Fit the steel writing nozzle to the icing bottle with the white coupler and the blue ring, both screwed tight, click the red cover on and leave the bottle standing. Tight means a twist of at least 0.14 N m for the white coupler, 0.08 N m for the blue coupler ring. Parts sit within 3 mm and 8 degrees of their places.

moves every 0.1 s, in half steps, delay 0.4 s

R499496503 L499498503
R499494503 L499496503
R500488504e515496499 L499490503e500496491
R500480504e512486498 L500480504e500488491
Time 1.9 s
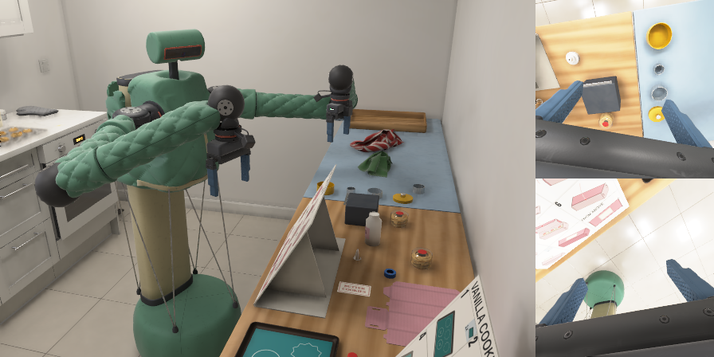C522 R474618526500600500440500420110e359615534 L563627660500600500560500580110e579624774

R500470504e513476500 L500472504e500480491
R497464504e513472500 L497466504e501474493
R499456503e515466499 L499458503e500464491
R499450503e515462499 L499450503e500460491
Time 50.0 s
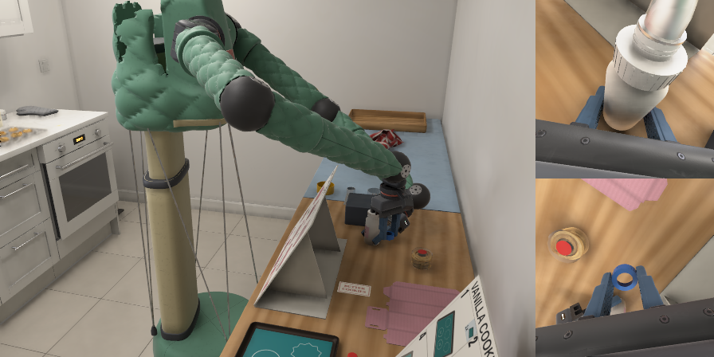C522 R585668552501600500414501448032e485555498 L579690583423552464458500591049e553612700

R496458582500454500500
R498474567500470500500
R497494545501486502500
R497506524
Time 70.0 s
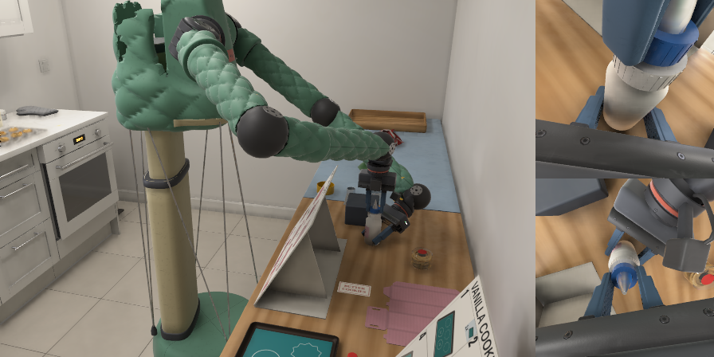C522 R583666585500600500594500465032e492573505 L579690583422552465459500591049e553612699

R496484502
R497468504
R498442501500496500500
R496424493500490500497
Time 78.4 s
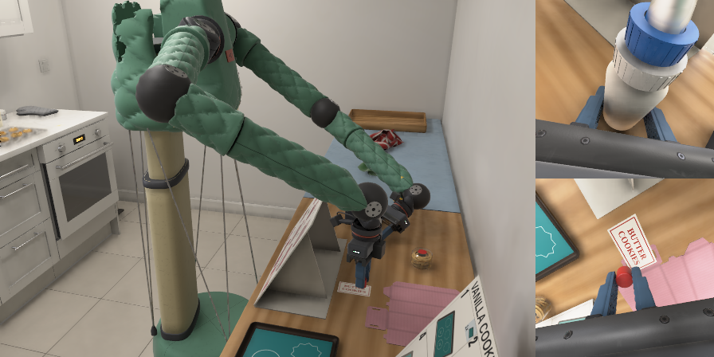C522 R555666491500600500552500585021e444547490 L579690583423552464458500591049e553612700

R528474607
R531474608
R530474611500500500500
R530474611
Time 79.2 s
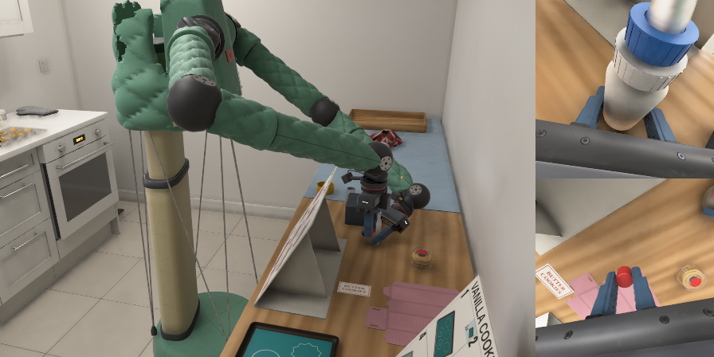C522 R569656539500600500552500585021e462555492 L579690583423552464458500591049e553612700

R529474605e581526529
R528478603e581526531
R525490589e572530532
R517502570e559528529
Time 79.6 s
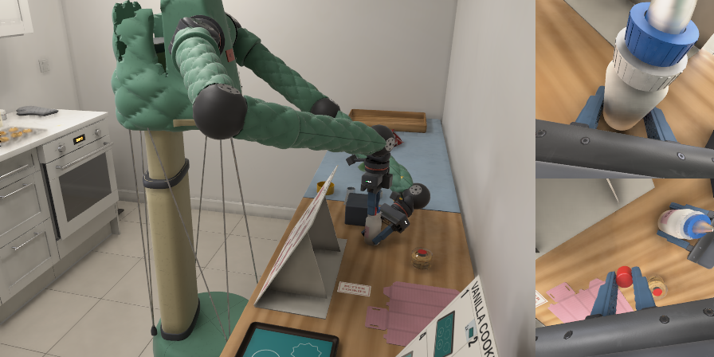C522 R575652559500600500552500585021e473558495 L579690583423552464458500591049e553612700

R509510545
R502512521
R499508507
hold
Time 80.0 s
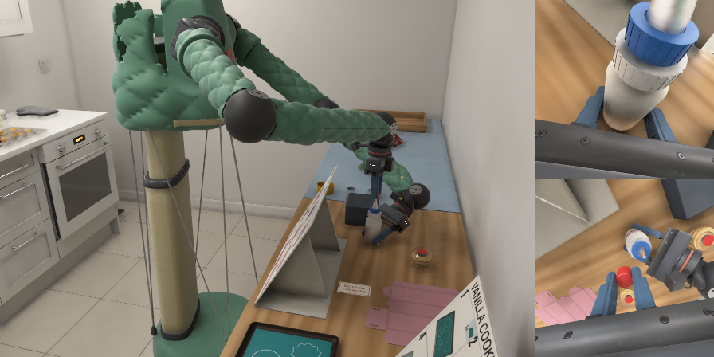C522 R582649581500600500552500585021e490564502 L579690583423552464458500591049e553612700

hold
R497502504
R497510504
R497520504
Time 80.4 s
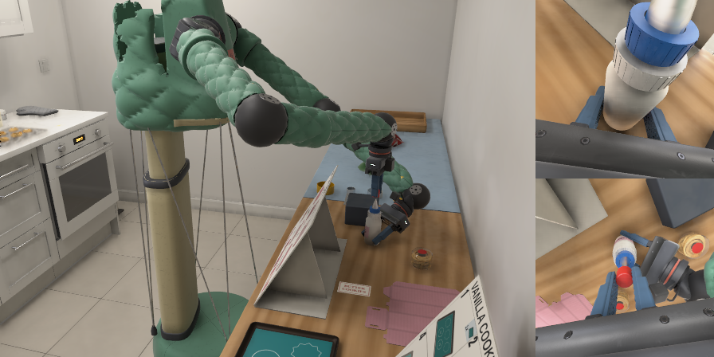C522 R583651585500600500552500585021e492566503 L579690583423552464458500591049e553612700

R499524503
R497524504
R496522502
R496518502
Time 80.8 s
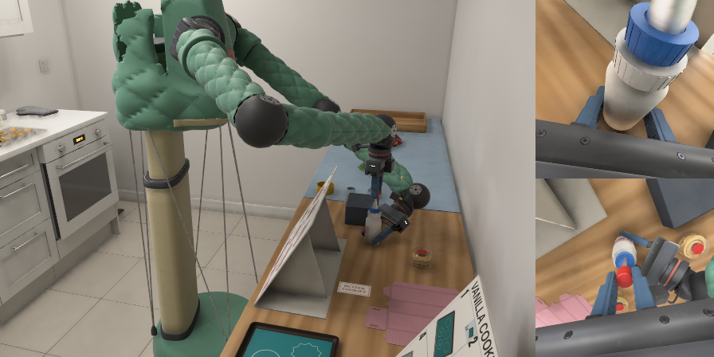C522 R583652585500600500552500585021e492566503 L579690583423552464458500591049e553612700

R498516501 L496492502500500500500
R498516501
R496518502
hold
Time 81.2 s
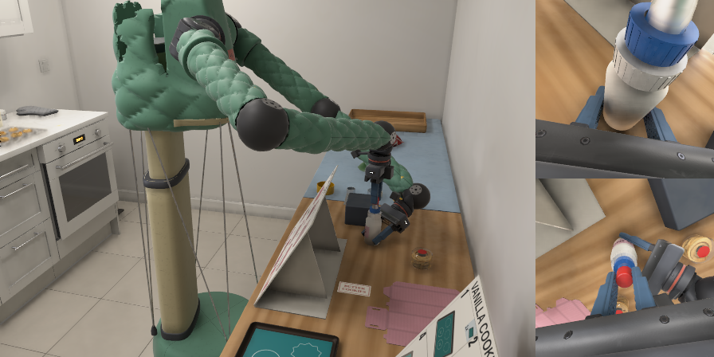C522 R583658585500600500552500585021e493568504 L579690583423552464458500591049e553612700

hold
hold
hold
R496502502
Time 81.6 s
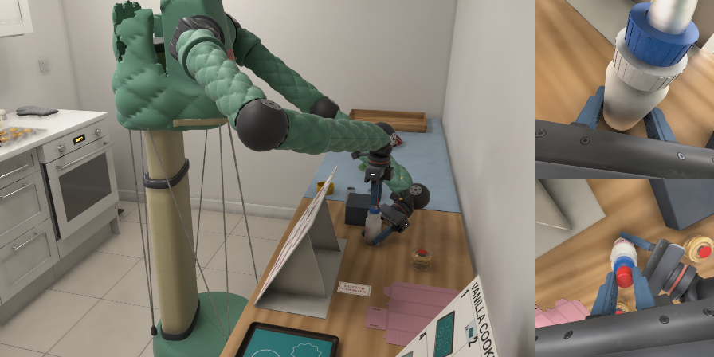C522 R583659585500600500552500585021e493569505 L579690583423553464458500591049e553612699

R496494502
R497492504
R497490504
hold
R497492504
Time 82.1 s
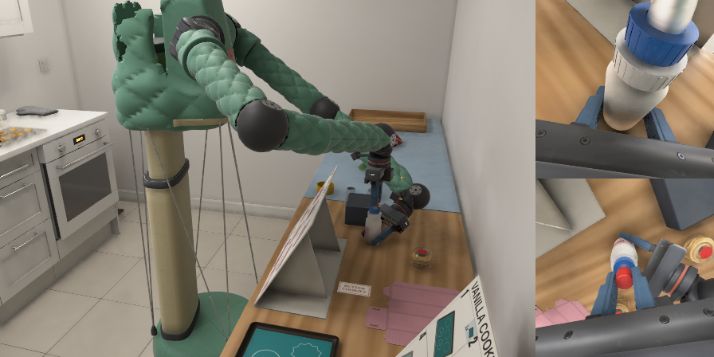C522 R583659585500600500552500585021e493569504 L579690583423553464458500591049e553612699

hold
hold
R499488503
R497480504
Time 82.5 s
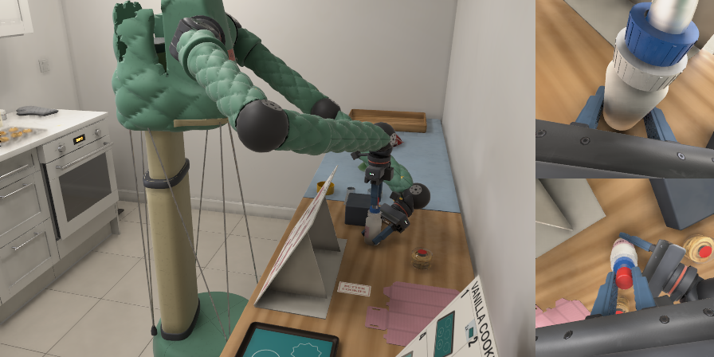C522 R583658585500600500552500585021e492569504 L579690583423552464458500591049e553612700

R497470504
R497462504
R496468502500500500500 L496500505
R496482502
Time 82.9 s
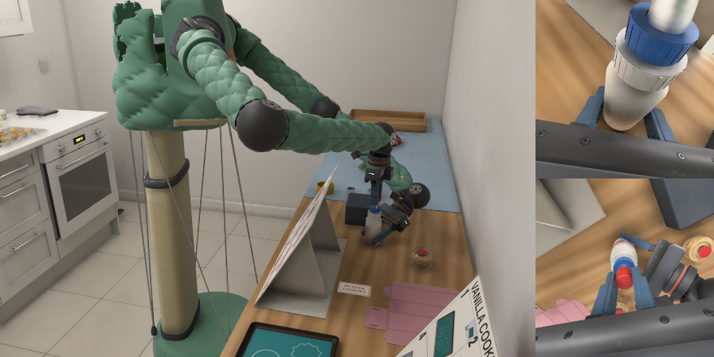C522 R583658585500600500552500585021e492569504 L579689583423552464458501591049e553612700

R497492504
hold
hold
hold
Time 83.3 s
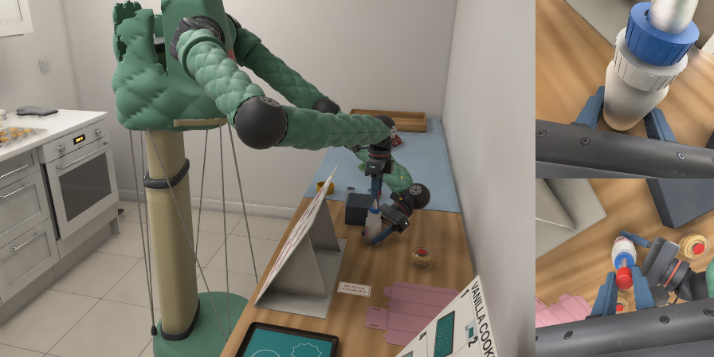C522 R583653585500600500552500585021e492567503 L579690583423552464458500591049e553612700

hold
hold
hold
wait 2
R496502502
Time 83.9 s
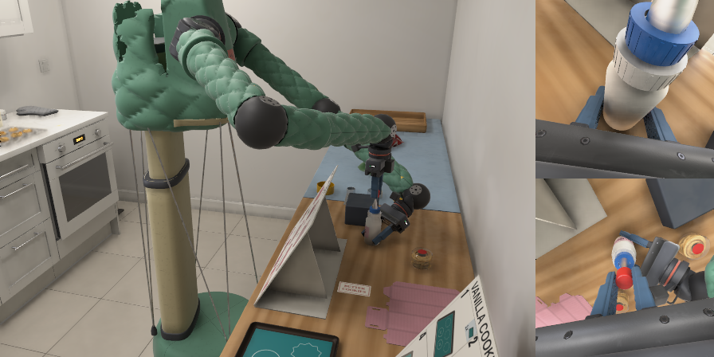C522 R583652585500600500552500585021e492567503 L579690583423552464458500591049e553612700

R496510502
R497516504
R497518504e513506507
R496516502
R498510501
R497506504
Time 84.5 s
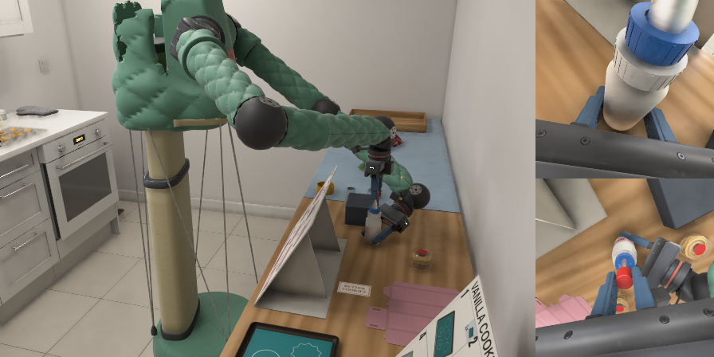C522 R583655585500600500552500585021e492568504 L579690583423552464458500591049e553612700

R497504504500500500510
hold
hold
hold
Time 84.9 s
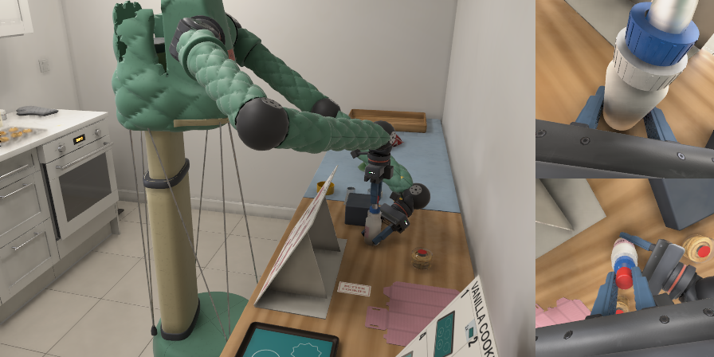C522 R583658585500600500552500585021e492568504 L579690583423552464458500591049e553612700

R498494501
R498486501
R497478504
R497474504
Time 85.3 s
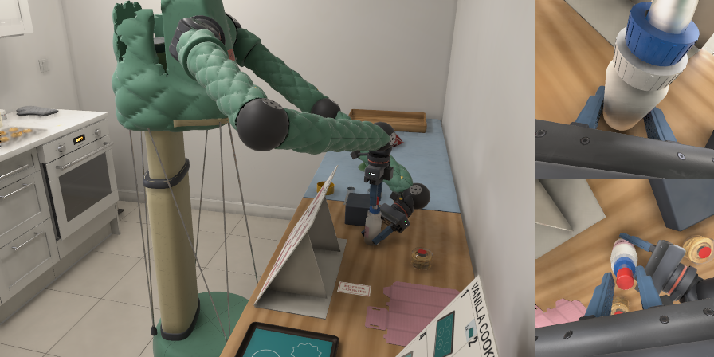C522 R583658585500600500552500585031e493568504 L579690583423552464458500591049e553612700

R497474504
R497480504
hold
hold
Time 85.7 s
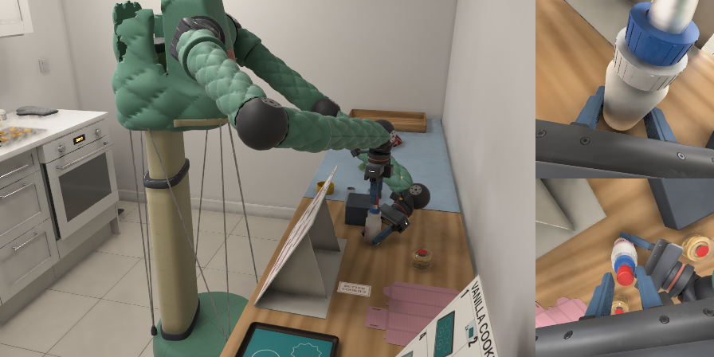C522 R583656585500600500552500585031e492568504 L579690583423552464458500591049e553612700

R498496501500500500476
hold
hold
hold
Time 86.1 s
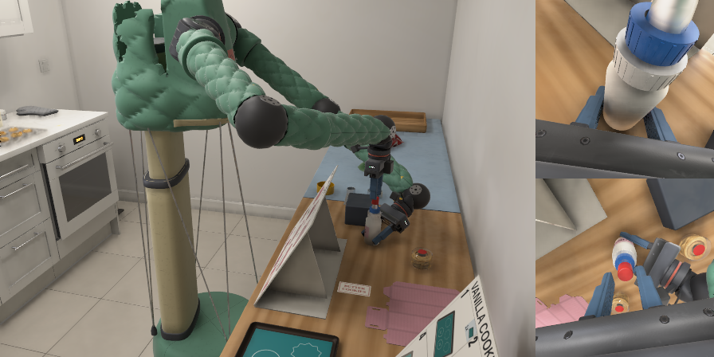C522 R583653585500600500552500585031e492566503 L579690583423552464458500591049e553612700

R497498504
R497502504
R497508504
R499510503
R499512503
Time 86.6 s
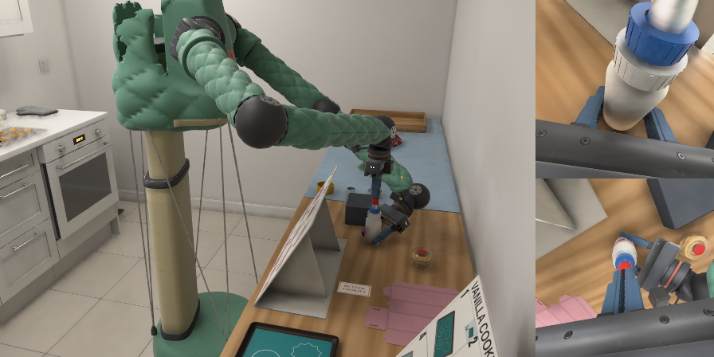C522 R583653585500600500552500585004e492566503 L579690583423552464458500591049e553612700

R496514502
R496516502
hold
hold
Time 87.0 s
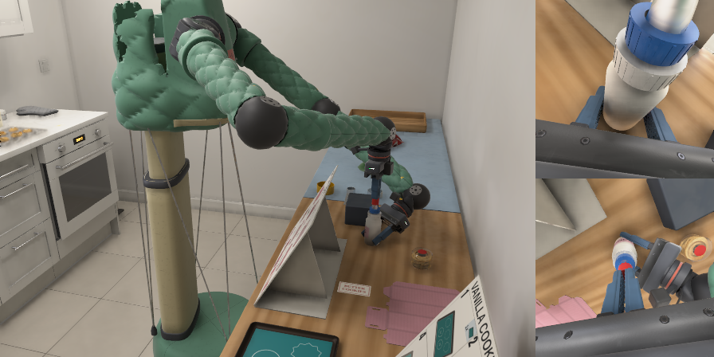C522 R583654585500600500552500585004e492567504 L579690583423552464458500591049e553612700

R498508501
R498500501
R497494504
R497492504499500498527
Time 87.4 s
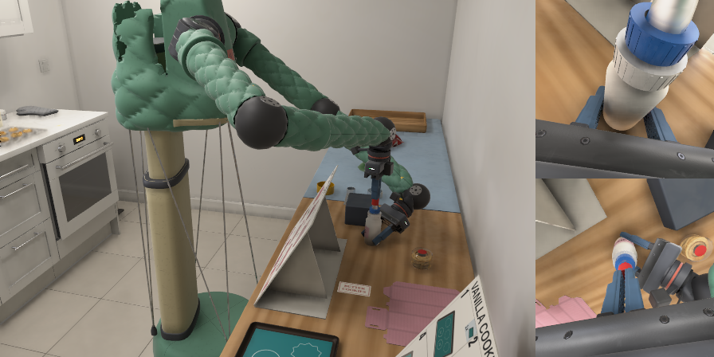C522 R583654585500600500552500585004e492567504 L579690583423552464458500591049e553612699

R497490504
hold
hold
R496498502
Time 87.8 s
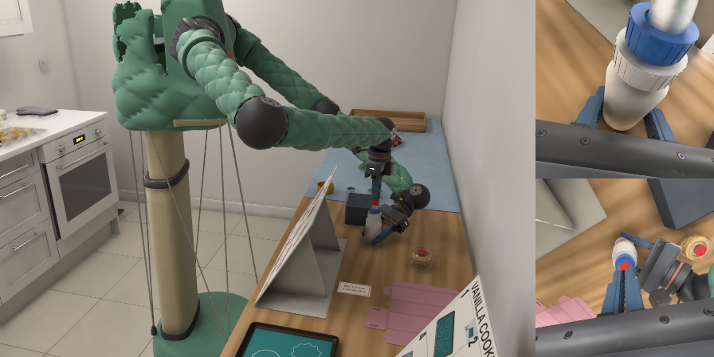C522 R583654585499600500552500585004e492567504 L579690583422552464458500591049e553612699

R498506501
R498514501
R499518503
R497518504
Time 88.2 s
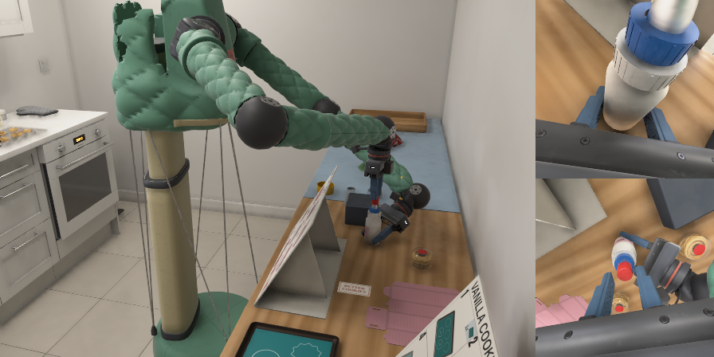C522 R583653586500600500552500585031e492567504 L579690583423552464458500591049e553612700

R497512504
hold
hold
R498496501500500500484
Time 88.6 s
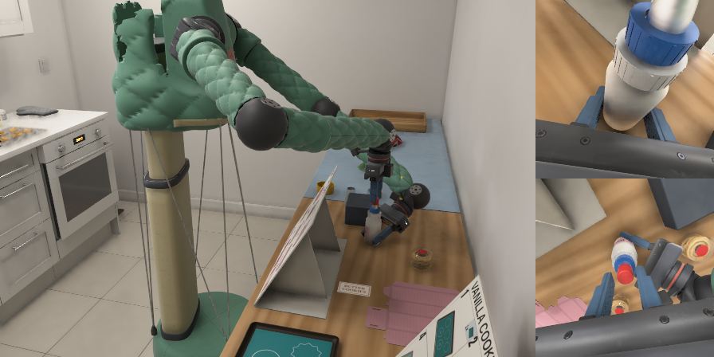C522 R583656585500600500552500585031e492568504 L579690583423552464458500591049e553612700

hold
hold
hold
hold
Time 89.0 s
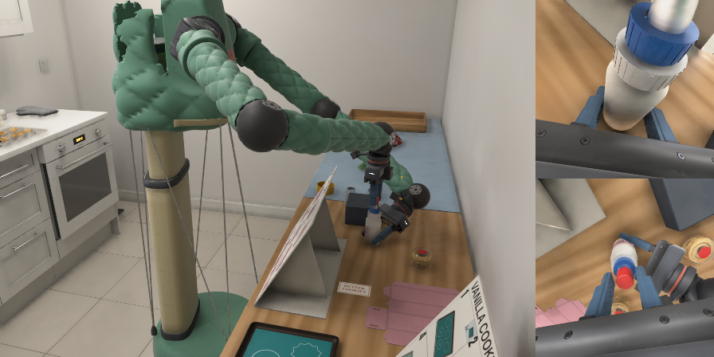C522 R583658586500600500552500585031e492569504 L579690583423552464458500591049e553612700

hold
R497494504500500500490
R496492502
R496490502
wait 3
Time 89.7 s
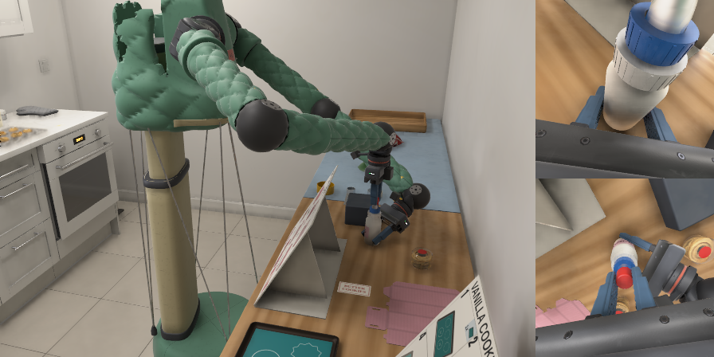C522 R583658585500600500552500585021e492569504 L579690583423552464458500591049e553612700

R499490503
R499488503
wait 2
R497496504
R497502504500500500514 L496500505500500500525
